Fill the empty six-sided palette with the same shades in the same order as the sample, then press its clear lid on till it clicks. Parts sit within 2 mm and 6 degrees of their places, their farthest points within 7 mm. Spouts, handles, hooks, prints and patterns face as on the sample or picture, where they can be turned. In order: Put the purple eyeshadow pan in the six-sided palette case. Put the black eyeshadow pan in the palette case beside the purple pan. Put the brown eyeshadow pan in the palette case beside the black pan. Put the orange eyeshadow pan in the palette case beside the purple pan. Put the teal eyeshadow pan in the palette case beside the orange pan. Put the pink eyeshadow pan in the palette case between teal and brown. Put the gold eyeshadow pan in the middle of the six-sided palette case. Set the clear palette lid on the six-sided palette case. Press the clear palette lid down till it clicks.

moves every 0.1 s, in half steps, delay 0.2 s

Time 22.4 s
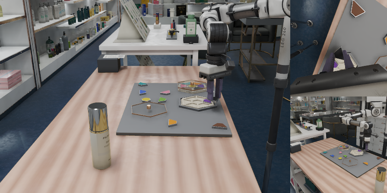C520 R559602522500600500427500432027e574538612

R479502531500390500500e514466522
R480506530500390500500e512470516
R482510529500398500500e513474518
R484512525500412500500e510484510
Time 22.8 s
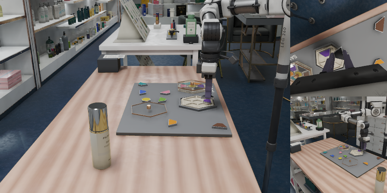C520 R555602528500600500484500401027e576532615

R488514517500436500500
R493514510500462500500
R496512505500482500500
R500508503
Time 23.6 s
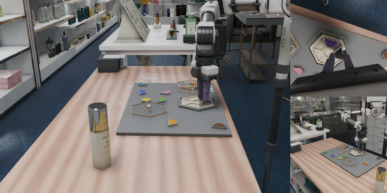C520 R552606533500600500542499409027e578529618

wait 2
R500506500
R501514502
R501518502
R501518502
R500516500
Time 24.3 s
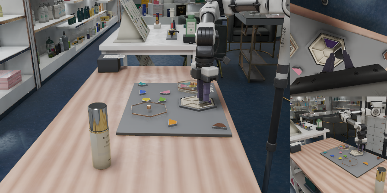C520 R552608533500600500542500409027e578530617

R500514500
R500510500
R500508500
hold
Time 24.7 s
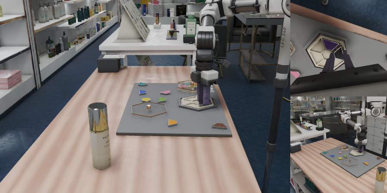C520 R552611533500600500542500409027e578531617

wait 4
R500500500500500500506
hold
hold
hold
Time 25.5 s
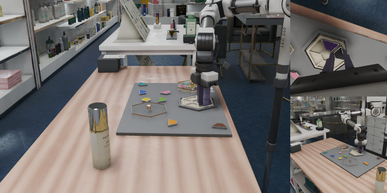C520 R552612533500600500542500409027e578531617

hold
hold
R500494500
R500484500
R502472496500500500506
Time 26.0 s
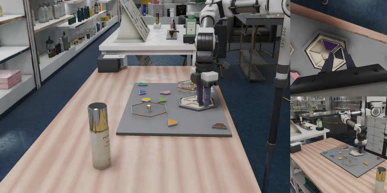C520 R552612533500600500542500409033e578531617

R503462490500504500500
R504460472500512500500
R507466447500524500500e466500465
R511480416500536500500e446516438
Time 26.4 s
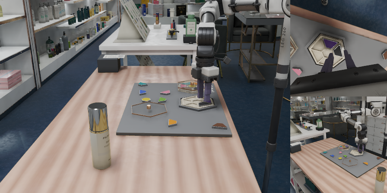C520 R552606532500600500540500409034e578529617

R515496394500548500500e433532412
R516508379500554500500
R517514374500556500500
R517516384500552500500
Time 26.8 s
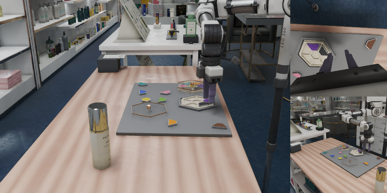C520 R555603514500600500515500401039e568531606

R515516401500544500500
R511514429500534500500
R506510458498520501500
R501506482498510501500e498514484
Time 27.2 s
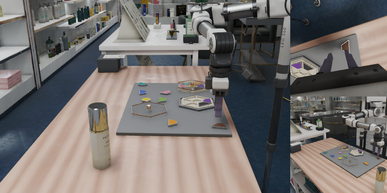C520 R558606492500600501481501402039e557537584

hold
hold
hold
R500500500
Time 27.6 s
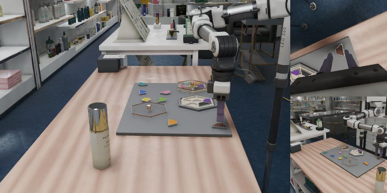C520 R558607488500600500474500403039e555540579

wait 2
R500508497
R499518496
R499524496
R500526497
R502522499
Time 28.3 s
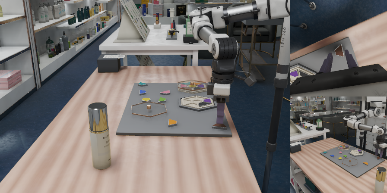C520 R558610488500600500474500403039e555541578

R502514499
R500506500
hold
hold
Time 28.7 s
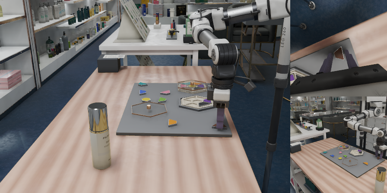C520 R558613488500600500474500403039e556542577

hold
R500500500500500500497
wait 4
R500500500500500500497
hold
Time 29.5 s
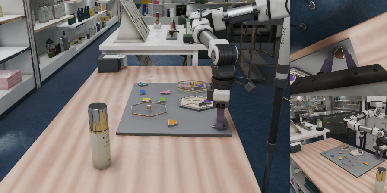C520 R558613488500600500474500403036e556542578

R500500500500500500497
hold
R500500500500500500497
hold
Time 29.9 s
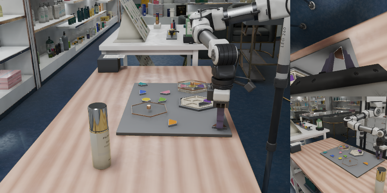C520 R558613488500600500474500403030e556542578

R500500500500500500497
hold
R500500500500500500497
R500494500500500500497
R500484500
R500470503
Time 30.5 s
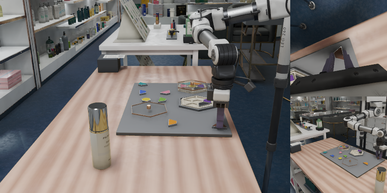C520 R558613488500600500474500403027e556542578

R497458510500502500500
R489454528500506500497
R480462556500512500500e518484559
R470474586499518498500e533490583
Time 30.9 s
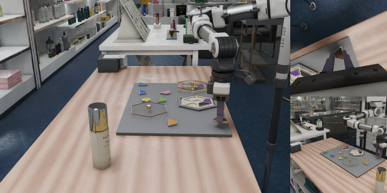C520 R558606489500600500474500404027e555540579

R463488611500524500500e548490607
R459498624500528500500e560488612
R458506630502528499500e568496606
R459510621502526499500
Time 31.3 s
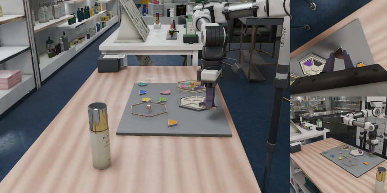C520 R551602510500600499459499409027e565536600

R466514604500522500500
R474514575500518500500
R485514544
R493512520503504500500
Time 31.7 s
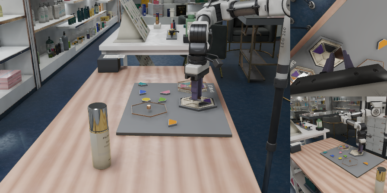C520 R544604530500600499446499416027e575536613

R498510507
R498506501
hold
hold
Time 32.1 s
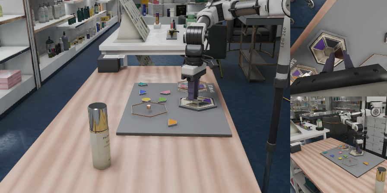C520 R543606534500600500443500418027e578536616

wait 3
R499506498
R499514498
R500518497
R499518498
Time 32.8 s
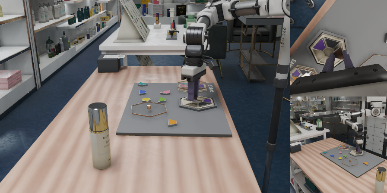C520 R543607534500600500443500418027e578536616

R500516500
R500514500
R500510500
R500508500
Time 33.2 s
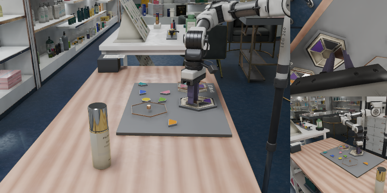C520 R543610533500600500443500418027e578538616

hold
R500502500
hold
hold
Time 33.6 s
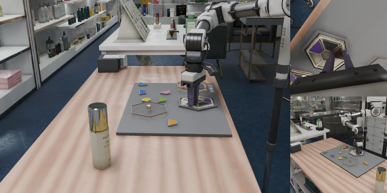C520 R543612533500600500443500418027e578538615

hold
R500500500
R500500500497500500506
hold
R500500500500500500500
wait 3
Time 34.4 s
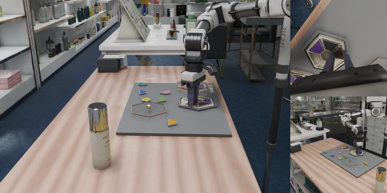C520 R543612533500600500443500418032e578538616

R500494500
R500486500
R499472498500502500506
R497462492500506500500e496492498
